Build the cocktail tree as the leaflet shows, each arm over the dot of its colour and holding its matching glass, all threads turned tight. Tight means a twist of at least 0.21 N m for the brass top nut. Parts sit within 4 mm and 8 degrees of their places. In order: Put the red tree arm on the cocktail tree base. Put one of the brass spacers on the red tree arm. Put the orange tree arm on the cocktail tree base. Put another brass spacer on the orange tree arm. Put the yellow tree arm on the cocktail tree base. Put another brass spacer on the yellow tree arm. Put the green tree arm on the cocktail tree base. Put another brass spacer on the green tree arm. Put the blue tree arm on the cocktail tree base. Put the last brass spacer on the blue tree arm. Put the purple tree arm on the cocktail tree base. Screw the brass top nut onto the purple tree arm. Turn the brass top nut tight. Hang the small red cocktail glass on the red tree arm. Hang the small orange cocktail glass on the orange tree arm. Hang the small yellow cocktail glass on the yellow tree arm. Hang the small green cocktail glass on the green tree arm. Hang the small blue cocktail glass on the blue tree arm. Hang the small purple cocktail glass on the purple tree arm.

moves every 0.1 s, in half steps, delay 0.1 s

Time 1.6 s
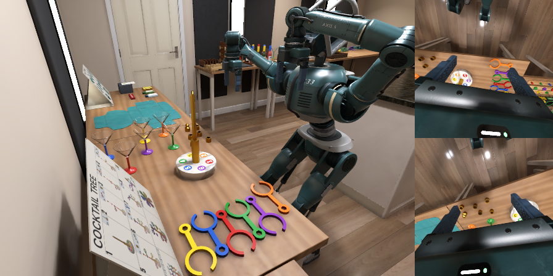C527 R526578524500600500533500406110e539535597 L572559458501600500533500406110e627523411

hold
L499500499
L491502497500502503500
L479502497500504508500
L464502494501506514500
L450502489499508521500e498504496
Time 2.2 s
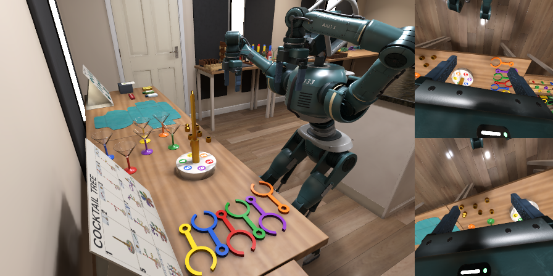C527 R526578524500600500533500406110e539535597 L570559457498600500532501405110e627523411

L437502485500512527500e500506494
L424498481497514533500e497510492
L411496475494518538500e493512490
L401490468490520543500e494514489
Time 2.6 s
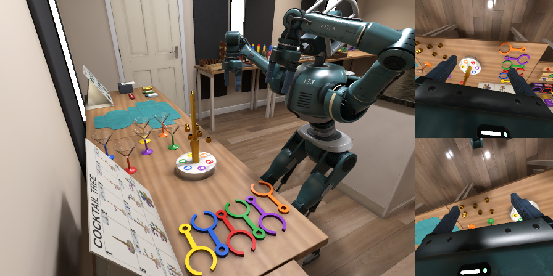C527 R526578524500600500533500406110e539535597 L557559455479598500524505403110e626525410

L395482463485524549500e492516488
L388472459478528553500e491518486
L387462455472532556500e491518486
L388454450464534556500e492520485
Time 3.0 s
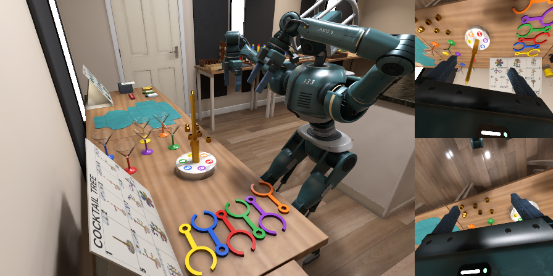C527 R526578524500600500533500406110e539535597 L535556447448585497505499400110e624528407

L394444450455534560500e492522485
L402436453447536560500e492524485
L411432458438536557500
L424430465428536556500
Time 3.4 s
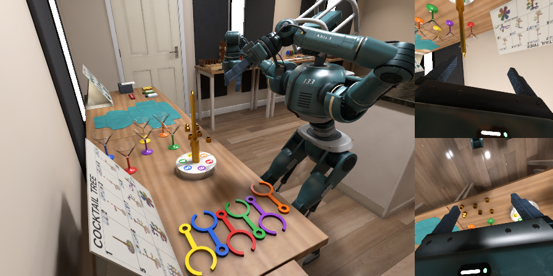C527 R526578524500600500533500406110e539535597 L512545437417555493486466407110e622532404

L438434475423536554500
L453440486417536551500
L463452498411534548500
L475466509408534546500
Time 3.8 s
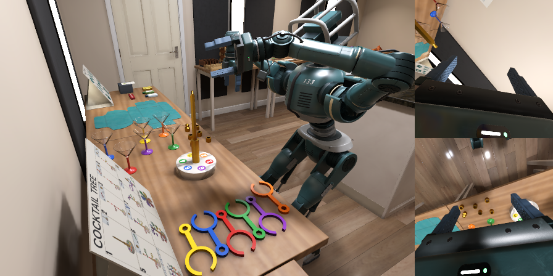C527 R526578524500600500533500406110e539535597 L499531431401516499488418444110e620537401

L487486520407532542500
L497506527404532539500
L503524532405530535500
L510542534408530529500
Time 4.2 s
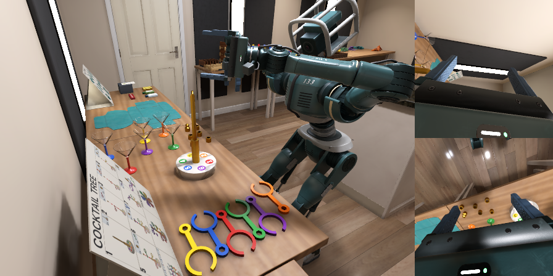C527 R526578524500600500533500406110e539535597 L495528435403492522511401511110e618543398

L514560535410530526500
L518574528416530523500
L519584521420532518500
L522588515426530515500e497524492
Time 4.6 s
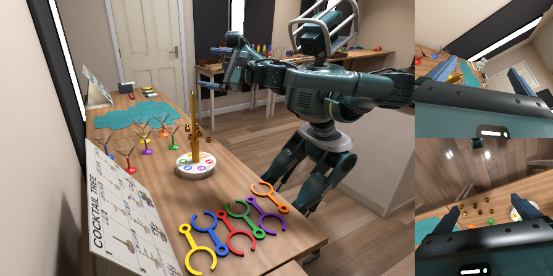C527 R526578524500600500533500406110e539535597 L498539442412496547537432563110e618548396

L523590511433530514500
L524590503439528509500
L524582498448524506500
L524574495455522504500
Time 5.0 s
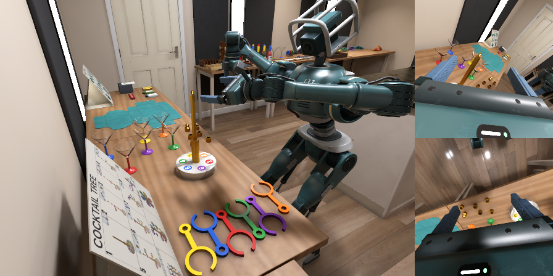C527 R526578524500600500533500406110e539535597 L502556444423514562556469577110e618552395

L521564492463520501500
L517550491472516501500
L512536492479510499500
L508524494486506501500
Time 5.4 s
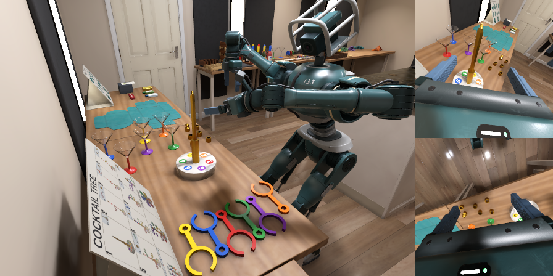C527 R526578524500600500533500406110e539535597 L507572442433533566569496572110e618554394

hold
hold
hold
hold
L500500500
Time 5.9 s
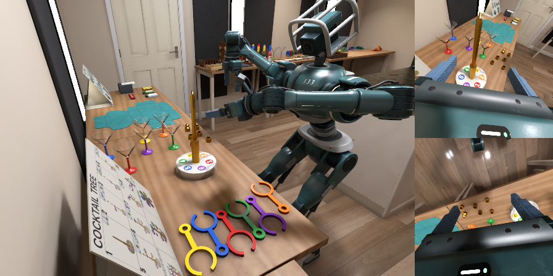C527 R526578524500600500533500406110e539535597 L508575442434537566571501570110e618554394

B504500501
B514500505
B529500509
B543501514
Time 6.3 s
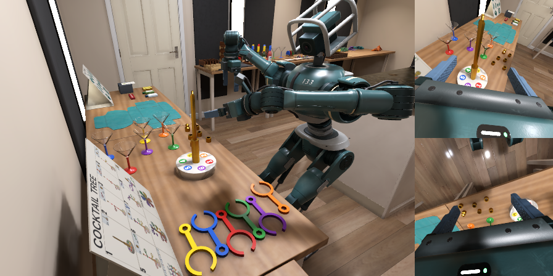C527 R523577523500600500534500406110e537535595 L506575440434537565570501571110e617554393

B553501517
B559501519
B562501520
B561501520
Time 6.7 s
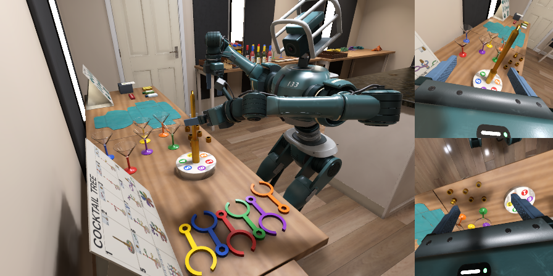C527 R502578509500600500539500408110e514535583 L489575425431537562567501575110e604554385

B557501518
B548501515
B537501512
B524500508
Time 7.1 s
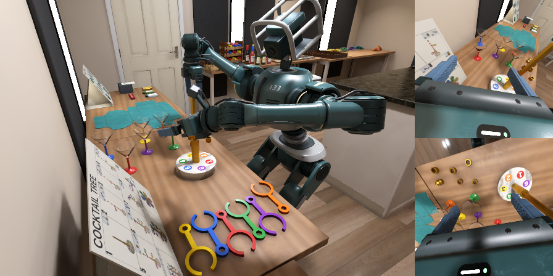C527 R481578494500600500544500410110e488535568 L472575409428537558563500578110e588554375

hold
hold
hold
hold
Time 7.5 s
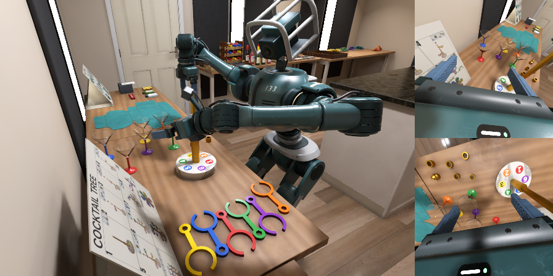C527 R478578491500600500544500410110e482535564 L470575407427537557562501578110e585554373

hold
hold
hold
hold
L515520490496504496500
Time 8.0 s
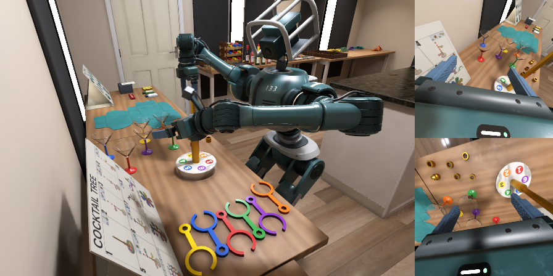C527 R478578491500600500544500410110e482535564 L470575407427537557562501578110e585554373

L530542479491510489460
L548566466487514482460
L561582458481518479460
L568592454479520478460
